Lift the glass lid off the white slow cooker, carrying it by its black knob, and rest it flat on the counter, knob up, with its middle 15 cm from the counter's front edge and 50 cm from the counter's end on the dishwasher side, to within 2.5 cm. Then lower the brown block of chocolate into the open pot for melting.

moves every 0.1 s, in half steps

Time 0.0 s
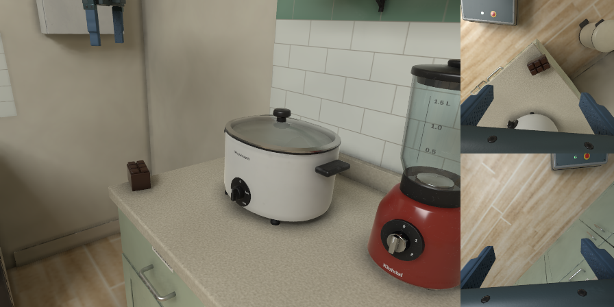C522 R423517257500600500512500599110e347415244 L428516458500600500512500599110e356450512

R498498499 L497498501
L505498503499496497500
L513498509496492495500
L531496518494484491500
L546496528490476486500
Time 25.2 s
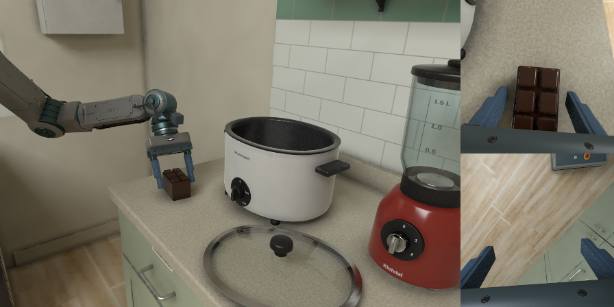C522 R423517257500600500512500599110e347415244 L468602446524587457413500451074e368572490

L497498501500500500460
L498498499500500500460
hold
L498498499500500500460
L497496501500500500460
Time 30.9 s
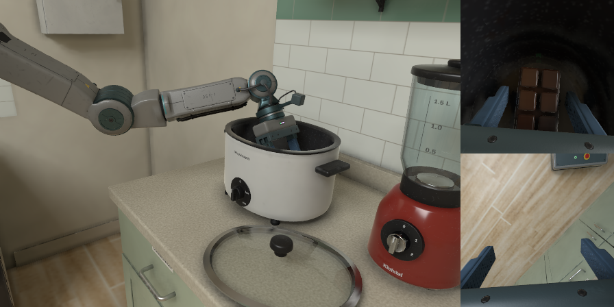C522 R423517257500600500512500599110e346415244 L539585438535586464428500431072e431553447

L494402501502500501507
L494378501
L491366499501500498516
L478364497498500496500
L460372495494500494510
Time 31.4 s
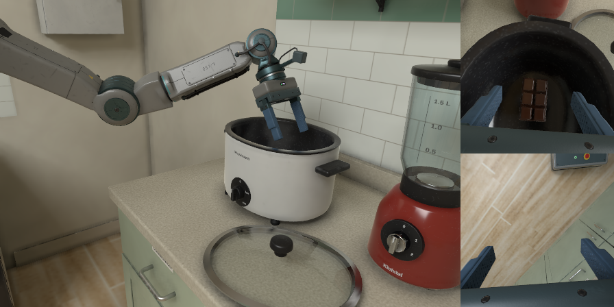C522 R423517256500600500512500599110e346415244 L537560438536586464428501430097e433547449

L443392492491500492500
L430414490489500491508
L426434490489502491500
L428450489488502492504
L442464490490502493500
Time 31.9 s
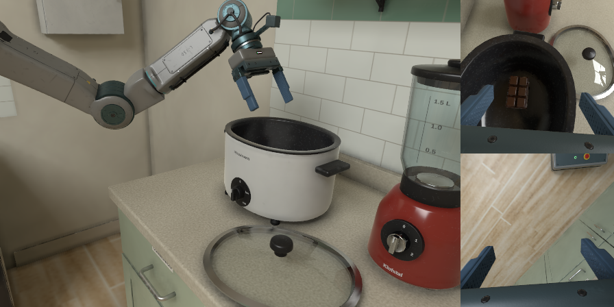C522 R423517257500600500512500599110e346415244 L524544436542581458428501430110e428552456

L455476492492500495500
L472486496
L485492497
hold
hold
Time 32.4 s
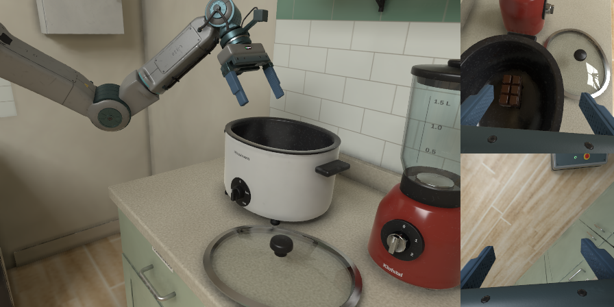C522 R423517257500600500512500599110e346415244 L519542435543579456428501430110e424554460

hold
hold
hold
hold
hold
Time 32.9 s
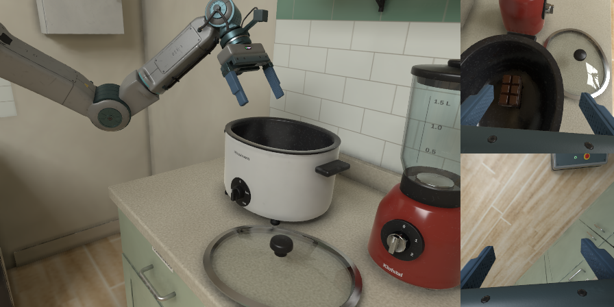C522 R423517257500600500512500599110e346415244 L519542435543579456428500430110e424554460

hold
hold
hold
hold
hold
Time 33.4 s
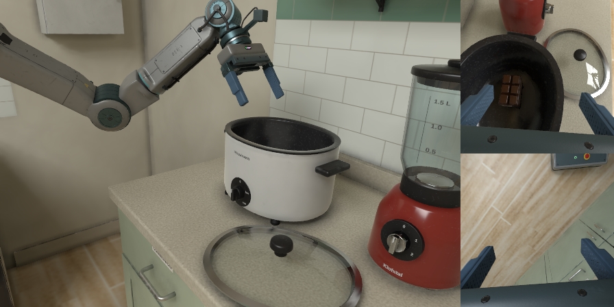C522 R423517257500600500512500599110e346415244 L519542435543579456428500430110e424554460

done
